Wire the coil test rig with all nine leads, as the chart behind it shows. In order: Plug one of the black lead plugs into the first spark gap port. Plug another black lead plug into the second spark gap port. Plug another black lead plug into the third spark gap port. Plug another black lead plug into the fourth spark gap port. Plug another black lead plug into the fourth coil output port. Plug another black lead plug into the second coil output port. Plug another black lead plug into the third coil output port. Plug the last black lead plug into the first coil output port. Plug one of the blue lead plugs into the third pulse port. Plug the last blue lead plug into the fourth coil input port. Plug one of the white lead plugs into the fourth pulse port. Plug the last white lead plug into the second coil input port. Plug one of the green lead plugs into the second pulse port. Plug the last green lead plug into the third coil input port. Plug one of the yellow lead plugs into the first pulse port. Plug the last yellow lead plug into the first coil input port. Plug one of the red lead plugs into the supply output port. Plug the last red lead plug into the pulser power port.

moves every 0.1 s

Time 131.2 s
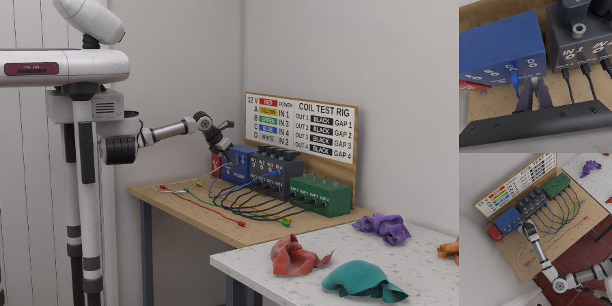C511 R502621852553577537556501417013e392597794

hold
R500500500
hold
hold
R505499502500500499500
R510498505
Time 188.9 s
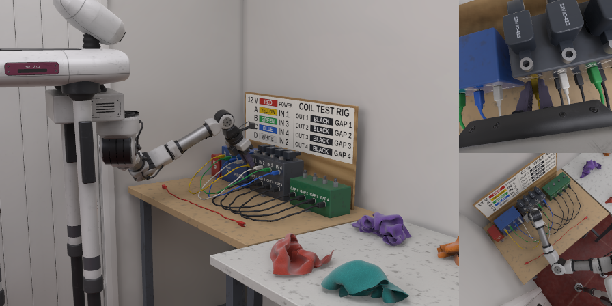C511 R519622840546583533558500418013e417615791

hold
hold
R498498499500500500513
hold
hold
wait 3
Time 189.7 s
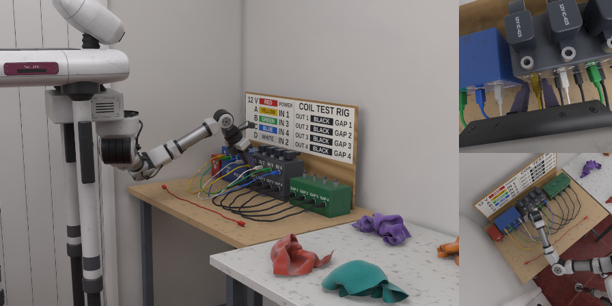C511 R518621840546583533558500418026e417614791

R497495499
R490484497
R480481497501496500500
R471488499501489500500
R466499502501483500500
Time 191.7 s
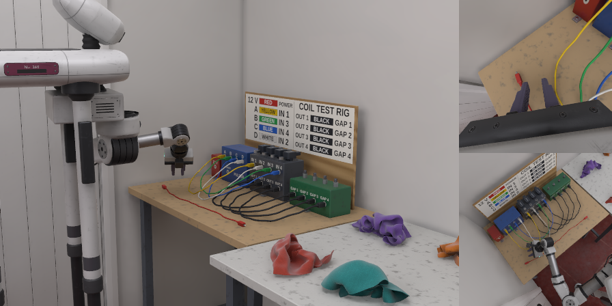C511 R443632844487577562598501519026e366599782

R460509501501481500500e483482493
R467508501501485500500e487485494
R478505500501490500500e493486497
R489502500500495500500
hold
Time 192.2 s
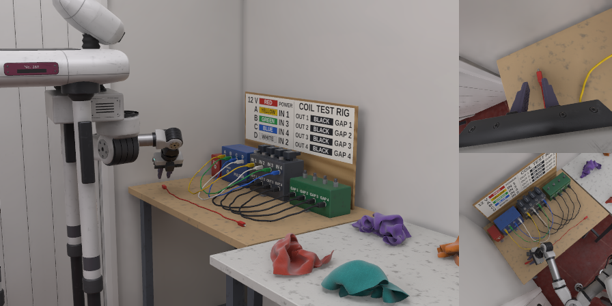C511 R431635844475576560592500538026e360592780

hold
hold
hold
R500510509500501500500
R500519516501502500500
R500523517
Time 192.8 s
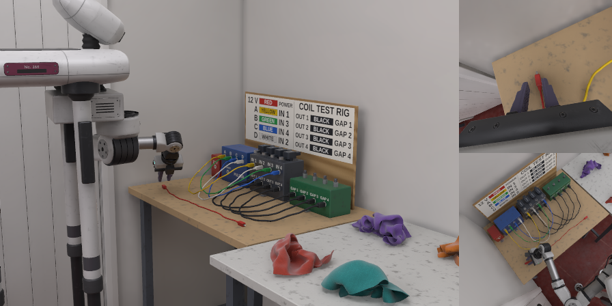C511 R431640848476576560593500537026e361593780

R500520512
R499518508500501500500
R498516505
R499510502
hold
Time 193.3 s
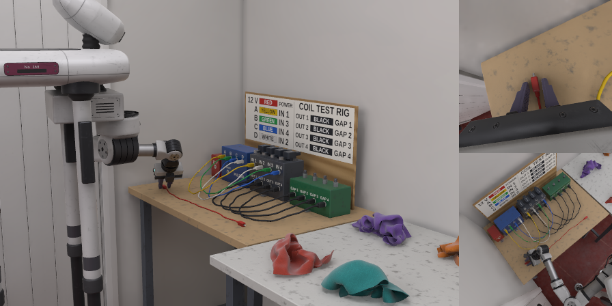C511 R430647851477576560593500536026e362597780

R500500500
hold
R500500500500500500474
hold
hold
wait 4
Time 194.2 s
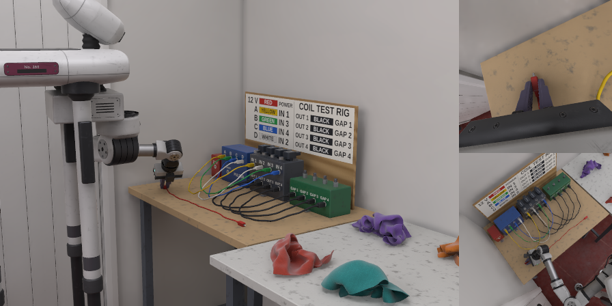C511 R430647851477576560593500536013e362597780

Re500509498
Re501518496
Re502523495
R500494500
R500483501
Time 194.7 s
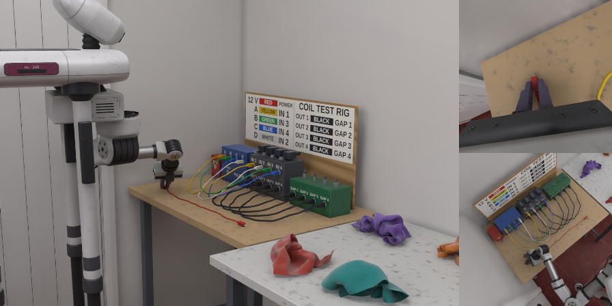C511 R430646851477576560593500536013e362604778

R500470502500503500500
R500462504500509500500
R500459506500515500500
R499461507500518500500
R499462507500519500500
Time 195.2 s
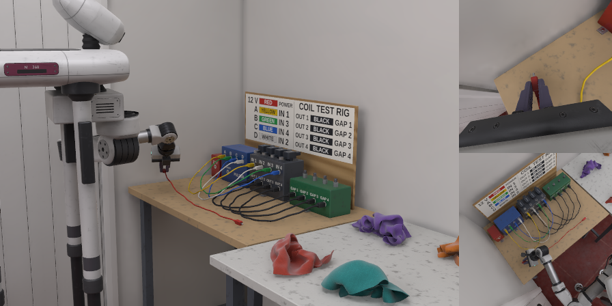C511 R430628853488576564598501519013e357595777

R499460507500519500500
R500457507500519500500
R499455508500519500500
R499454508500519500500
R498455508500519499500
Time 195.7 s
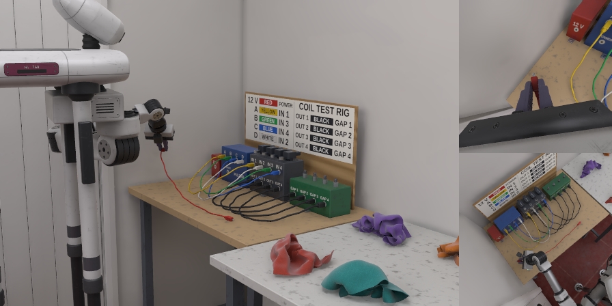C511 R430606857509576564599501485013e351584773

R500456507500519499500
R499457506500519500500
R499457506500519500500
R498457506500519500500
R499457506500519500500
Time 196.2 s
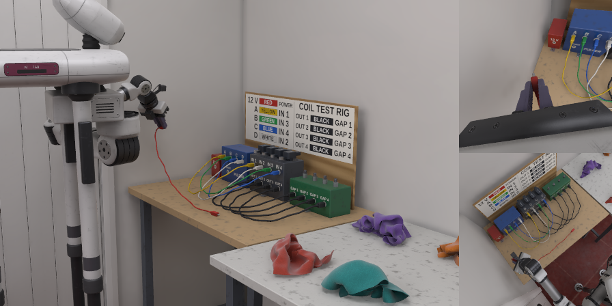C511 R429584860530576557588501453013e350577772

R499458506500519500500
R500461505500518500500
R499465504501516500500
R500474503501512500500
R499487502500506500500
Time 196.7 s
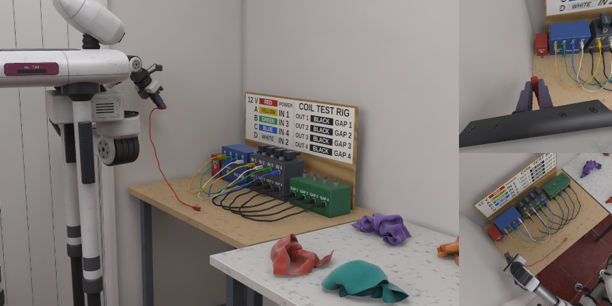C511 R429565862545576547571502429013e355570775

R500497501500502500500
hold
hold
R500500500
R501501501
R505509504
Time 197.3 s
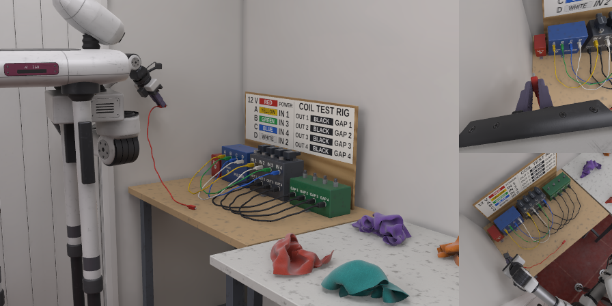C511 R429565862546576546569502428013e356570776

R511520509500501500500
R519533515500502500500
R525541519500503500500
R528545520500503500500
R528545521500503500500
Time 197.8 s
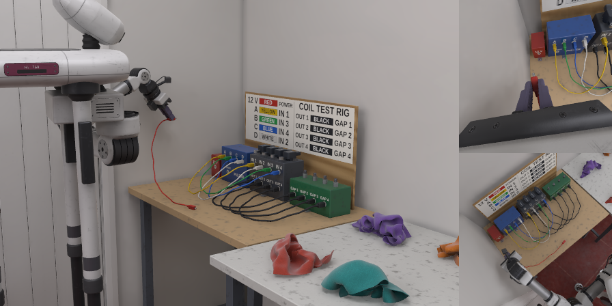C511 R439581870548576544567501426013e361577781

R527545521500503500500
R528545521500503500500
R528545521500503500500
R528545520500503500500
R527545520501503500500
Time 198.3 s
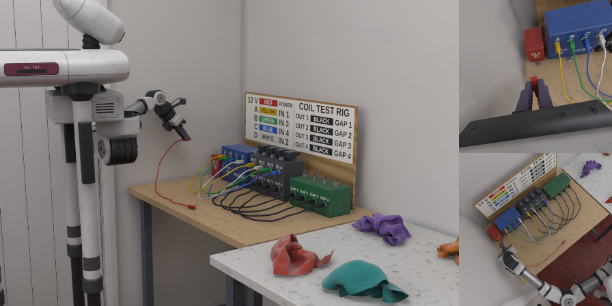C511 R453604881550577541562501422013e373587788

R527545520501503500500
R527546520500503500500
R526546520500503500500
R523542518500502500500
R520535515500502500500
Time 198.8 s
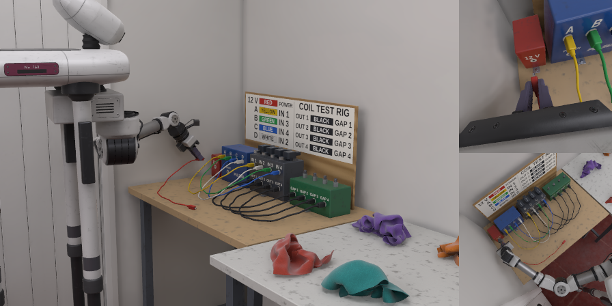C511 R466627891552577538558500419013e389596793

R517527512
R513520509501501499500
R507511505
R502504502
hold
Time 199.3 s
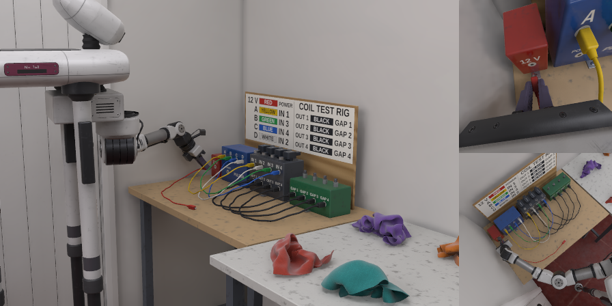C511 R472636895553576537557500418013e397599794

hold
hold
R505499503500501501500
R511499506499502501500
R513499507
R511500506500501500500
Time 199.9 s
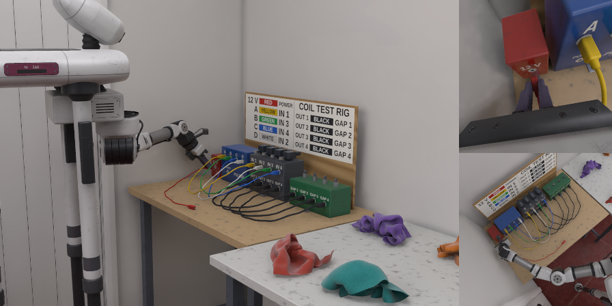C511 R475636897554577535555500417013e403597796

R509499506
R510500505
R510500506
R511500506
hold
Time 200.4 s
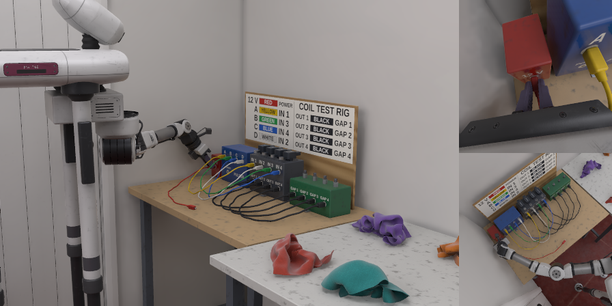C511 R478636899553577535555500416013e410595797

hold
R504500501
R501500499
R500500499
hold
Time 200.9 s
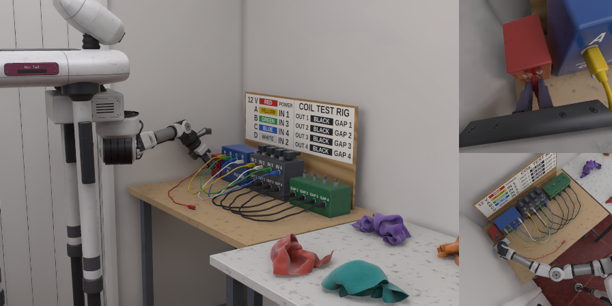C511 R478636899553577536555501417013e408596796

hold
R501500499500500500513
hold
hold
hold
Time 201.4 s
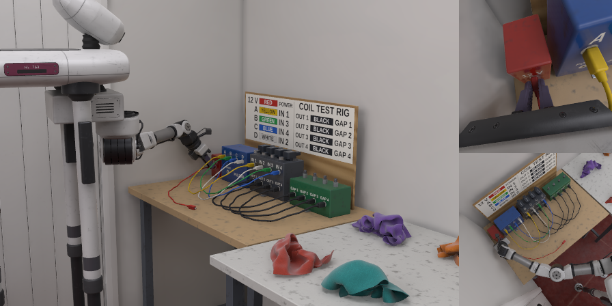C511 R478636899553576536555501417021e407596796

hold
hold
R498493498
R495481495
R496468489
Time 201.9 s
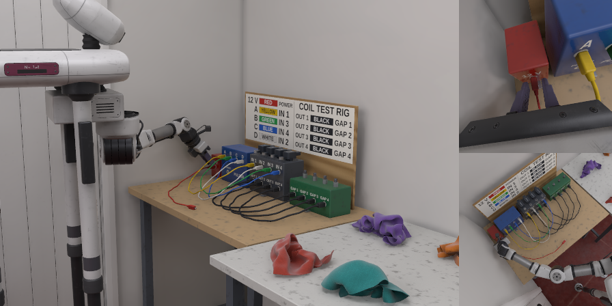C511 R477631897553576536555501417026e405595796

R501459484
R510454478
R516454472
R521463466
R526476459
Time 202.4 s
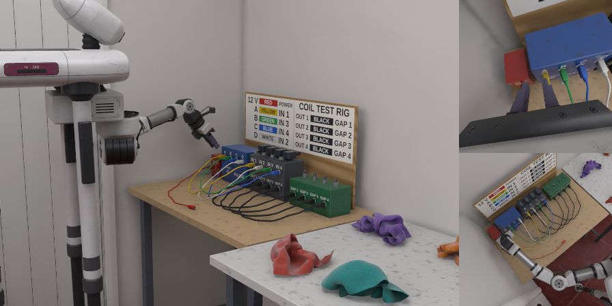C511 R484610883553576536555501417026e396587796

R530490455
R531499453
R527503458
R521505467
R513504479
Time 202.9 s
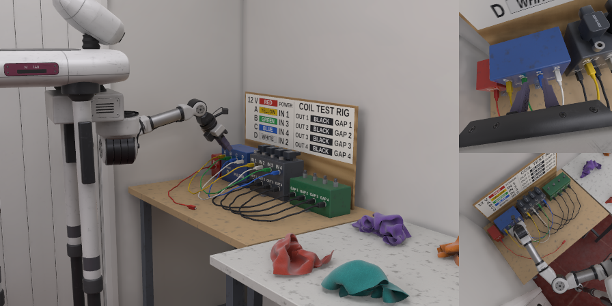C511 R497610863553576536555501417026e392586795

hold
hold
R500500501500499500500
hold
R500500500500500500500
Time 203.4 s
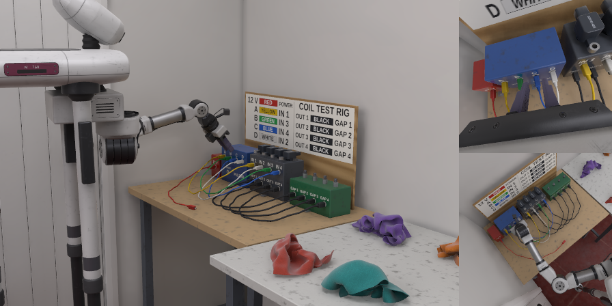C511 R498610862553576537556501417026e392587795

R500500500
hold
hold
R502506501501500498500
R503511502502500497500
R504515503502500497500
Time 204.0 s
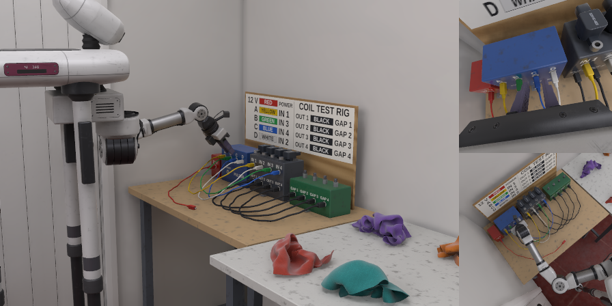C511 R498613862555575538556501417026e392589795

R504514503502500497500
R504514503502499496500
R504514503502499496500
R504513502502500497500
R504512502502500497500
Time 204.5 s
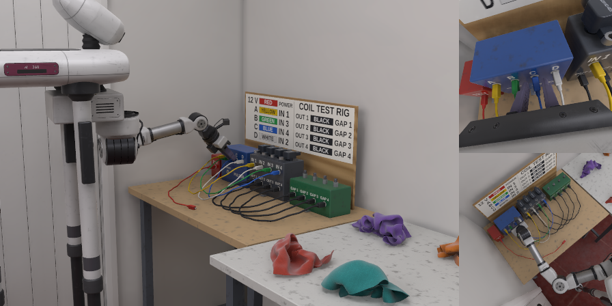C511 R500620864559570540556500417026e391595794

R503507501
R501503500501500499500
hold
hold
R500500501500500500474
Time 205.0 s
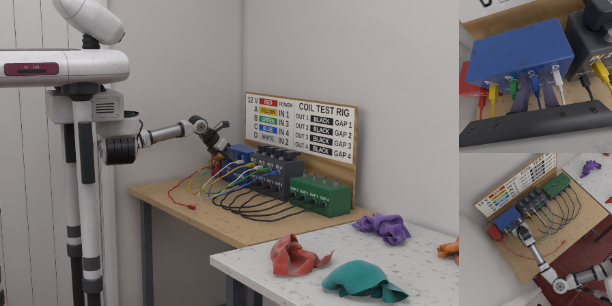C511 R501621864560569541556501417026e391597793

hold
R500500500
hold
hold
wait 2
R500499500498500502500
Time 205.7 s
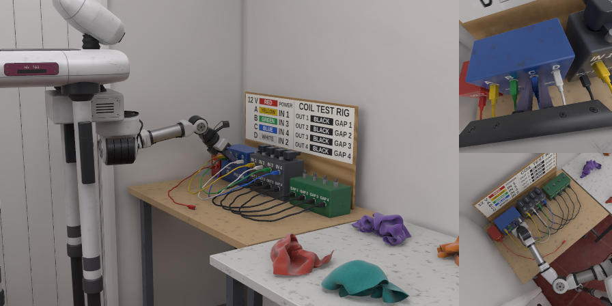C511 R501621864560569541556501417013e391597793

R500499500496500505500
R500499500496500507500
R501499500496500506500
R502499501
R504500503499500501500
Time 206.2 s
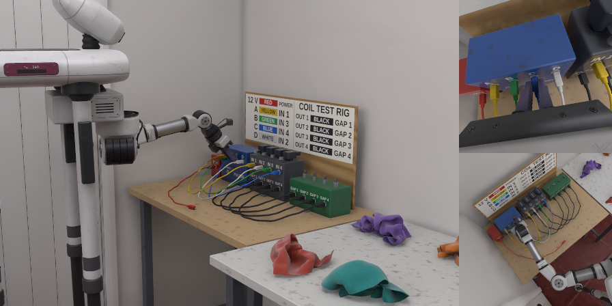C511 R501621864553576536556500417013e395592795

R506500504
R507500505
hold
hold
R503500502
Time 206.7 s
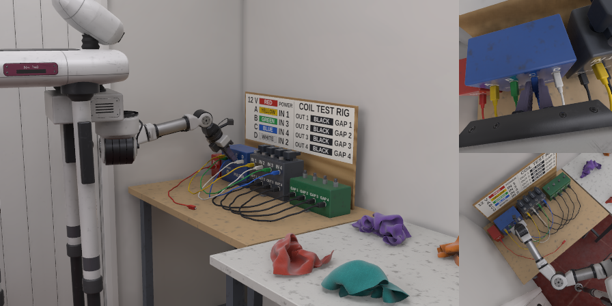C511 R501621865553577536556500417013e396591796

R500500500
R499500499
hold
hold
R500500499500500500513
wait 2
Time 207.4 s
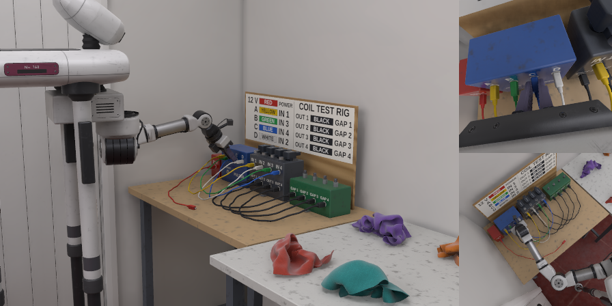C511 R501621864554576537557501418013e395592795

hold
hold
hold
R499498500
R494489495500501500500
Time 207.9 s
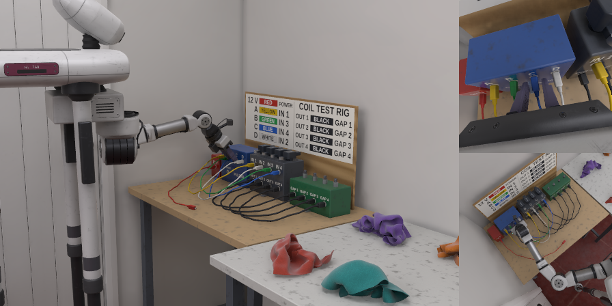C511 R501620864554576537556500417026e395592795

R489481488500502500500
R484484478500508500500
R483494469500515500500
R483504464499520500500e473516489
R483508463499521500500e477519489
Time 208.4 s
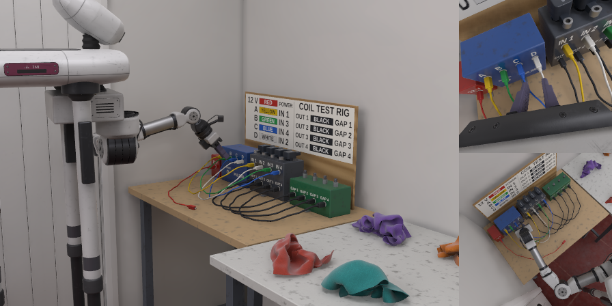C511 R493616850560576525537501407026e384593792

R482510460500521500500
R480511457500521500500
R479512454500521500500
R478513454499521500500
R478512455499521500500
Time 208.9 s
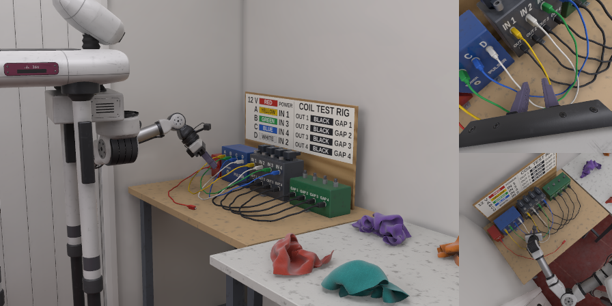C511 R482622829565576503503502400026e371602784

R479512457499521500500
R479512457500521501500
R479512457499521501500
R478511457499521500500
R477511457499521500500
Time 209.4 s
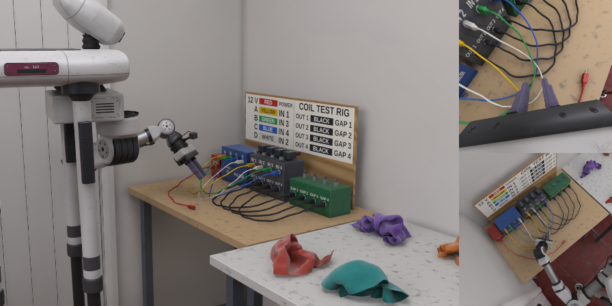C511 R472628807561576480467502405026e362609776

R477511457500521500500
R478511457500521500500
R478512457499522500500
R478511459499521501500
R481509465499518501500
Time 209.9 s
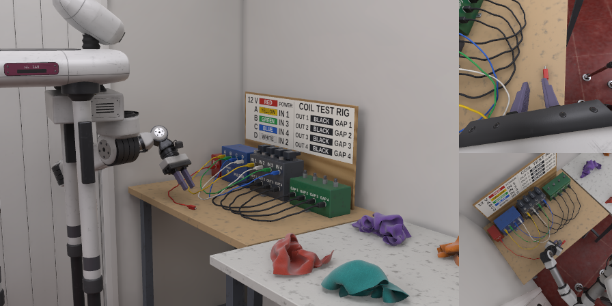C511 R460633786550577460436502423026e356615769

R485507473500514500500
R491505485500508500500
R497502494
hold
hold
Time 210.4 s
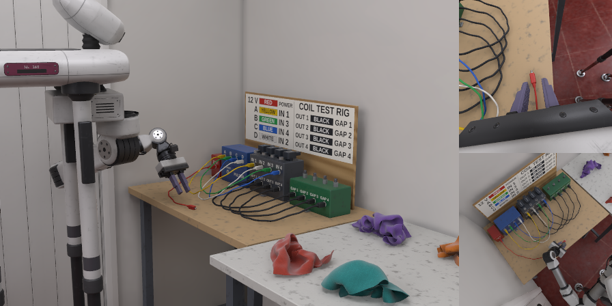C511 R457635780546577456429502429026e354616766

hold
R508510496
R515519493499500500500
R516523492
R511521494
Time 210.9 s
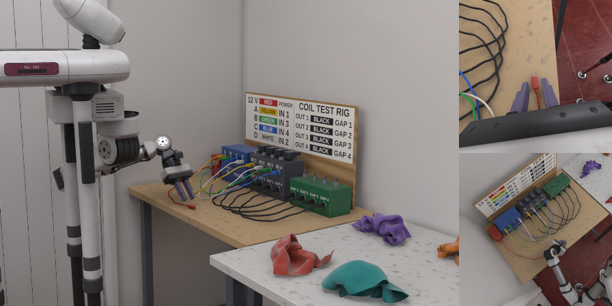C511 R462642778546577455429501429026e357619767

R507519496e505511497
R504517497e504511496
R502511498
hold
hold
hold
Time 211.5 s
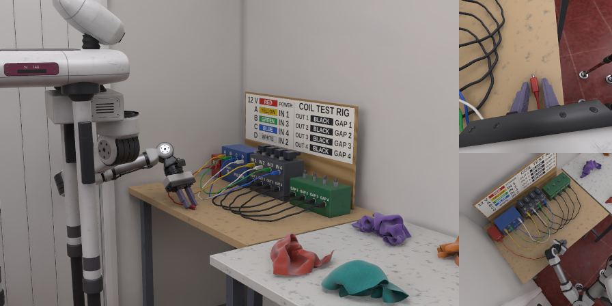C511 R464648777546577455429501429026e358623765

R500500500500500501474
hold
hold
hold
hold
hold
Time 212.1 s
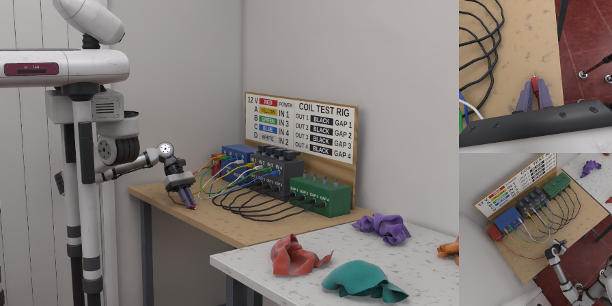C511 R464648777545577455429500429013e358623766

R500494502
R499482505500499500500
R500468511500494500500
R502458518500487500500
R504454525500482500500
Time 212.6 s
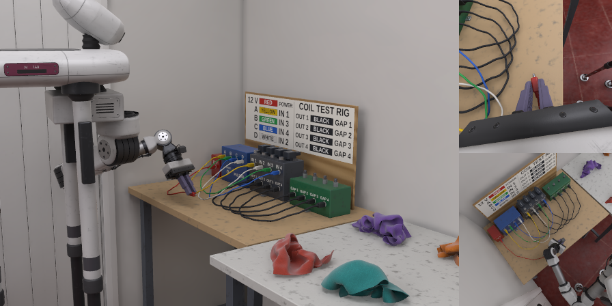C511 R464634782550577461438500421013e358617769

R505454529500481499500
R507458532500481499500
R507465535500480500500
R507473539500480500500
R507480543501479500500
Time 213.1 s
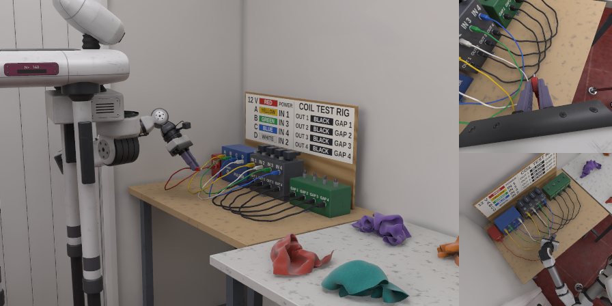C511 R467615800561577480469500405013e357605774

R508487547501479500500
R508493550501479499500
R508498553500480499500
R508501554500480500500
R508501555500479501500
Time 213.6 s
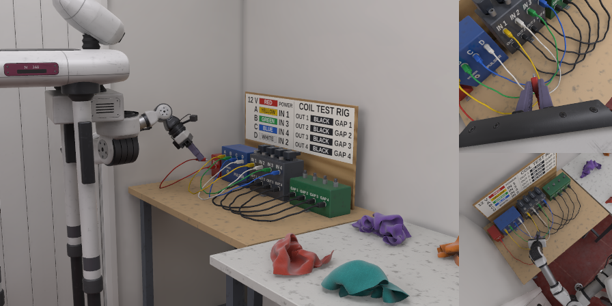C511 R471612826564577503504500400013e361599779

R507501555501479500500
R507502555501479500500
R507504554501479500500
R507506553501479500500
R506509553501479501500
